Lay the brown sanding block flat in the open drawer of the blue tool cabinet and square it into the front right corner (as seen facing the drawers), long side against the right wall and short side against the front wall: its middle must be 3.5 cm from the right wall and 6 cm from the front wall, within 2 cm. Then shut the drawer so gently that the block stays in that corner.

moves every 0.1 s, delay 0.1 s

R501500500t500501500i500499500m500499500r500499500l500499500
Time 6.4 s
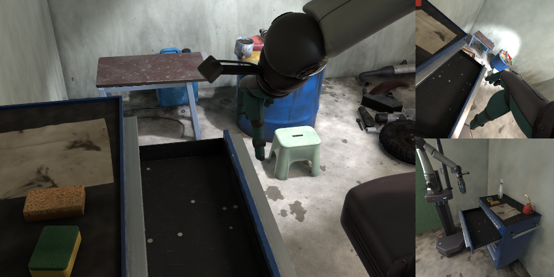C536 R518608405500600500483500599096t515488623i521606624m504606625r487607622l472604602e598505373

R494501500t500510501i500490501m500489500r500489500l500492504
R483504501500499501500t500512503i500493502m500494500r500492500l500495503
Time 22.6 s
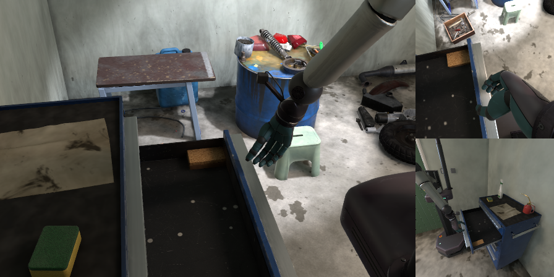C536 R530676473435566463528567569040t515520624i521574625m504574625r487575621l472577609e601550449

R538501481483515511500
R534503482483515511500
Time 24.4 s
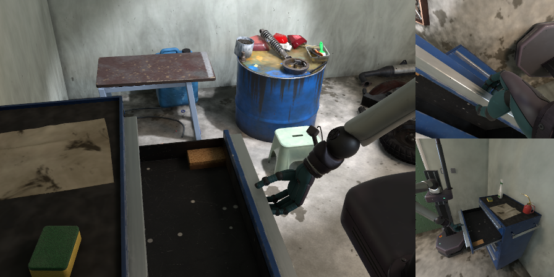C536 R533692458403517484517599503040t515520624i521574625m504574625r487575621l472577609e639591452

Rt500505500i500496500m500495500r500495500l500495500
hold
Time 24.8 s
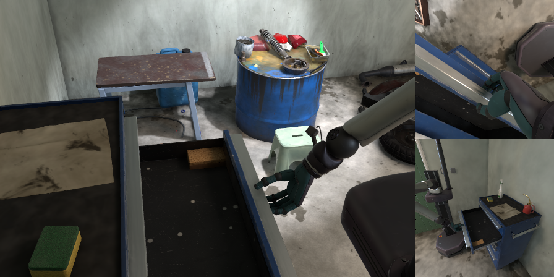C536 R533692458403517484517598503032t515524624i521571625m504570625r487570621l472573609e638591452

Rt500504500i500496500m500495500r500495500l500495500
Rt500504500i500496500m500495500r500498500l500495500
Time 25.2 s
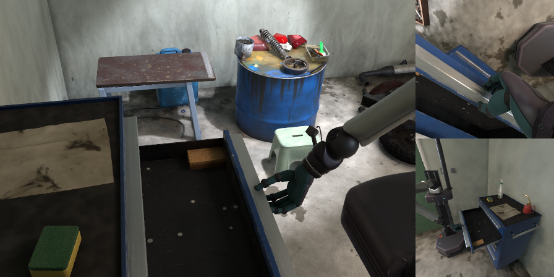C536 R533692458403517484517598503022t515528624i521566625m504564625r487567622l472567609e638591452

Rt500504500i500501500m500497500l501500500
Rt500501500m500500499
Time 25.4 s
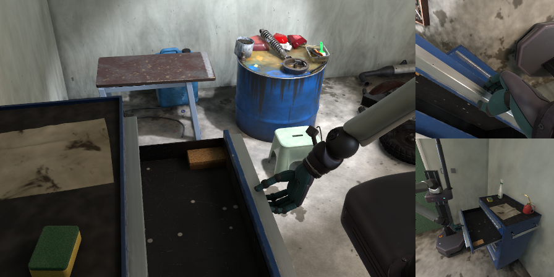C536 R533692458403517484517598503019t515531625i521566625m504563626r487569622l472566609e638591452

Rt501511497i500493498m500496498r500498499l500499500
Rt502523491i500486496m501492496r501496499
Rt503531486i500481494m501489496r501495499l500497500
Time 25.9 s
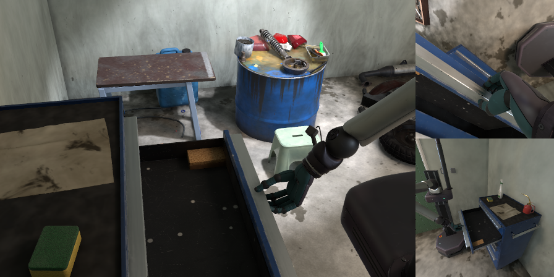C536 R532692458403517483517599503014t516534624i521563625m504561625r488567622l472565609e638591452

Rr500496499
Rl500497500
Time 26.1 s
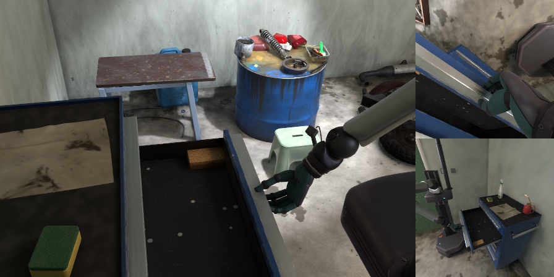C536 R533692458403517483516599503014t515534624i520563625m504560625r488567622l472565609e638592452

Rr500495499
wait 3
R500500499
hold
hold
R488500498
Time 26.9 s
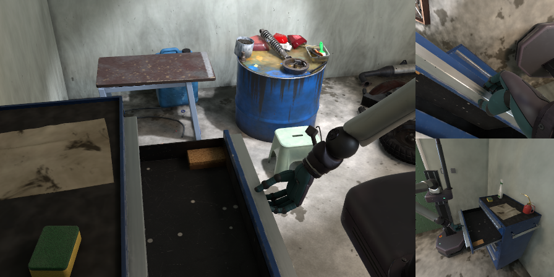C536 R532692458403517483516599503014t515533624i520563625m504560625r487566622l472565609e638592452

R475500496
R457499493
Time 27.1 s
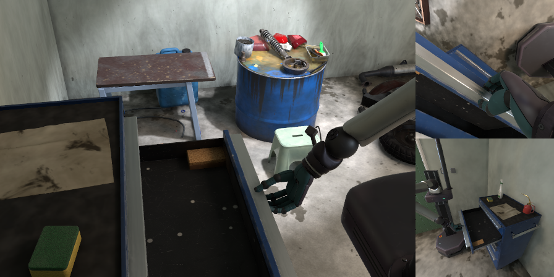C536 R531692457403517483517599503013t515533624i520563625m504560625r487566622l472565609e636592453

R443499490
R435499489
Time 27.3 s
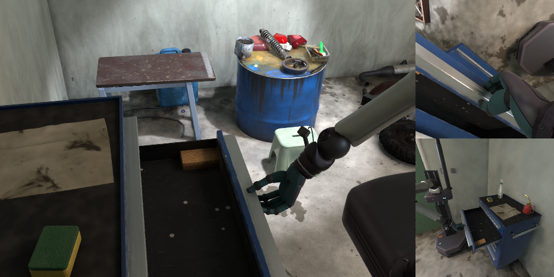C536 R523692456403517483517599503013t515533624i520563625m504560625r487566622l472565609e629592456

R433500489
R433500489
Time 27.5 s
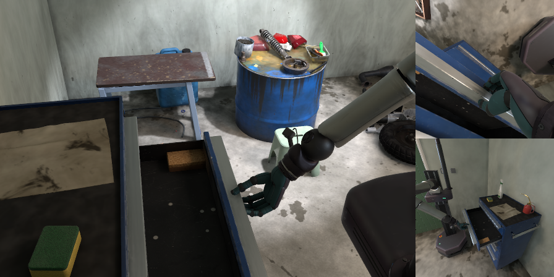C536 R515692455403517483517599503013t515533624i520563625m504560625r487566622l472565609e624592457

R433500489
R433499489i500485495m501492497r500495498l502497500
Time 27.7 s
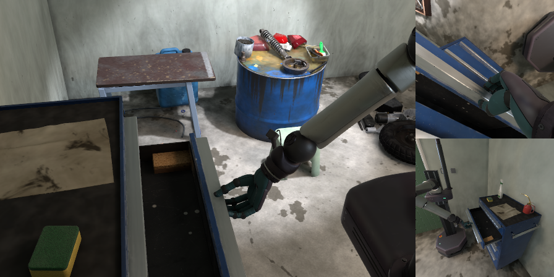C536 R504692453403517483517599503013t515533624i520563625m504560625r487566622l471565609e613592459

R433499489
R435499489
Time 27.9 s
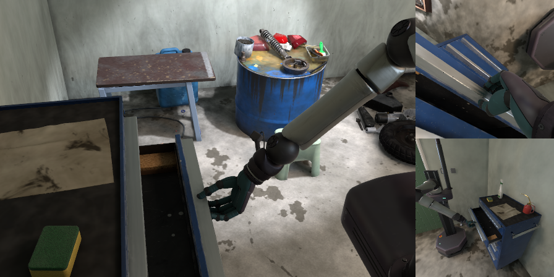C536 R494692451403517483517599503013t515533624i520562625m504560625r487566621l472564609e603592460

R438499490
R446499491
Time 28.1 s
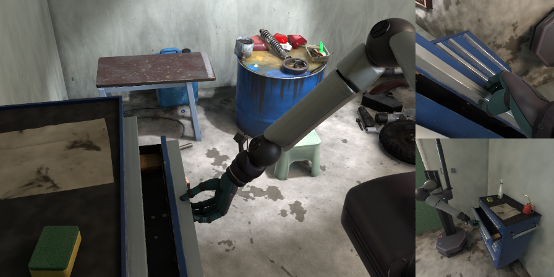C536 R481692449403517483517599503013t515533624i521562625m505560625r487566621l472564609e588592459

R455499493
R464499494
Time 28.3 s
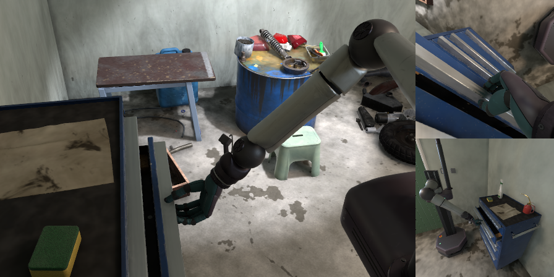C536 R473692448403517483517599503014t515533624i521563625m505560625r487566621l472564609e580592458

R469499495
R476499496
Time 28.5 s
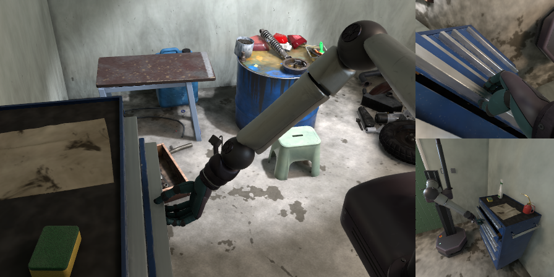C536 R469692447403517483517599503014t515533624i521563625m505560625r487566621l472564609e577592457

R481499497
R486499498
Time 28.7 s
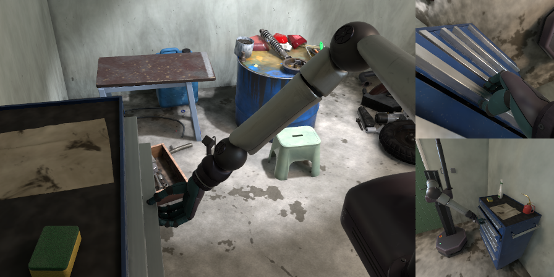C536 R465692446403517483517599503014t515533624i521563625m505560625r487566621l472564609e573592456

R488499498
R489499498
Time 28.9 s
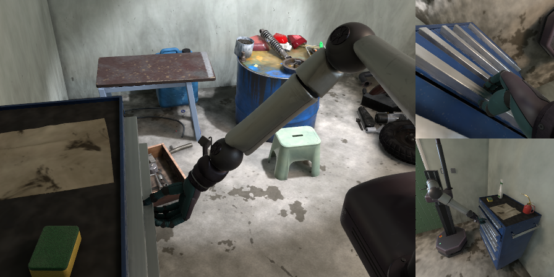C536 R463692446403517483517599503014t515533624i521563625m505560625r487566621l472564609e571592455

R488499498
R489499498
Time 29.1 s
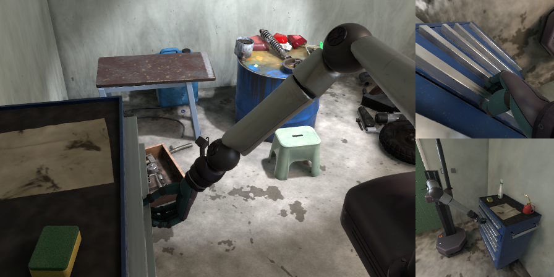C536 R461692446403517483517599503014t515533624i521563625m505560625r487566621l472564609e569592454

R492499499
R498499500
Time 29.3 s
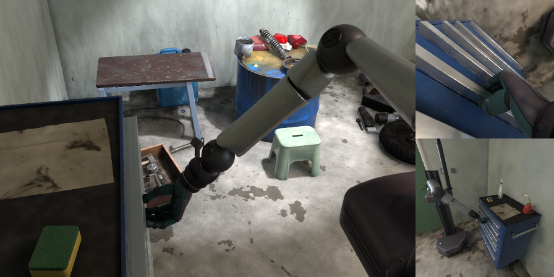C536 R459692445403517483516599503014t515533624i521563625m505560625r487566621l472564609e566592453

R499499500
R499499500
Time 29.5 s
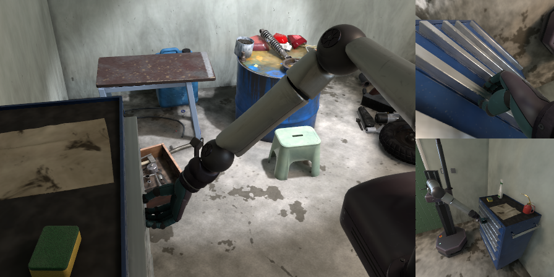C536 R459692445403517483516599503014t515533624i521563625m505560625r487566621l472564609e566592453

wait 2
Rt502516495i500492498m500496499r500498499l500499500
Rt500501500i500499500m500499500r500499500l500500501
Rt500498500i500502500m500502500r500502500l500502500
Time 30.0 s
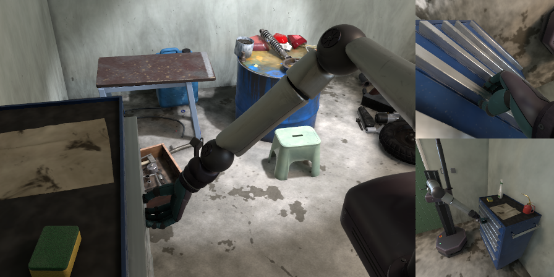C536 R459692445403517483517599503015t515532624i521563625m505560626r487566621l472564609e566592453

Rt500497500i500504500m500504500r500504500l500504500
Rt500491500i500510500m500508499r500509500l500508500
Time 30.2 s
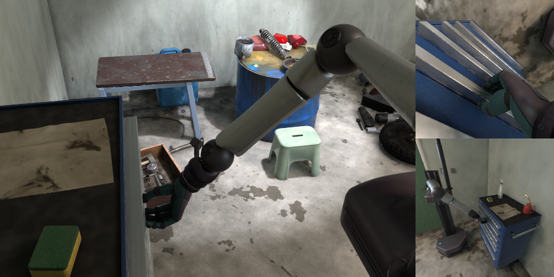C536 R459692445403517483517599503018t515530624i521565625m505561626r487567622l472564609e566592453

Rt500486500i500514500m500515499r500512500l501514500
Rt500490500i500507500m500512500r501505500l501513500
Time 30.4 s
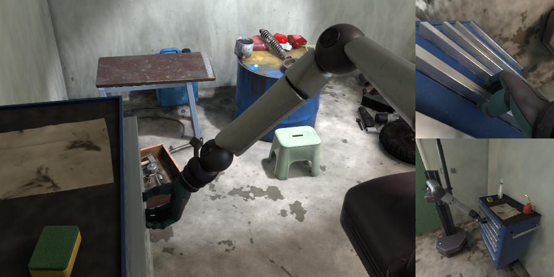C536 R458692446403517484517598503029t515525624i521571625m505567625r487573622l472570609e565592453

Rt500496500m500506500l501506500
hold
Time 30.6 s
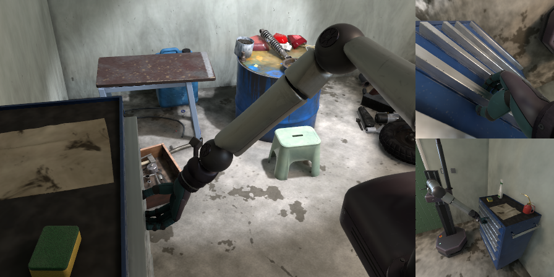C536 R458692445403517484517598503043t515518624i521576625m504576625r488577622l473580609e565592453

Rr500499500l500498500
R507499500
R518498502
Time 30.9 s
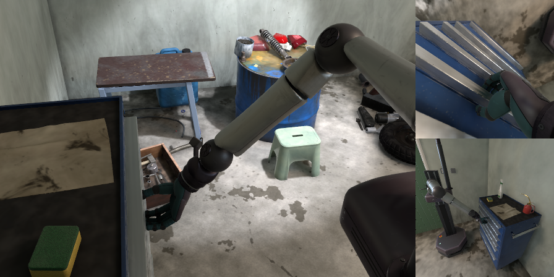C536 R458692445403517484517598503043t515518624i521576625m504576625r488576622l473578609e565592453

R531496504t500488500i500512500m500512500r500512500l500511500
R541494506t500481500i500519500m500518500r500519500l500518497
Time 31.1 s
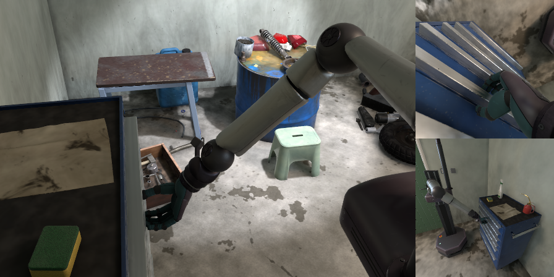C536 R460692446403517484517598503043t515518624i521576625m504576625r488576622l472578609e567592453

R548492507m500516500l500514497
R554489508
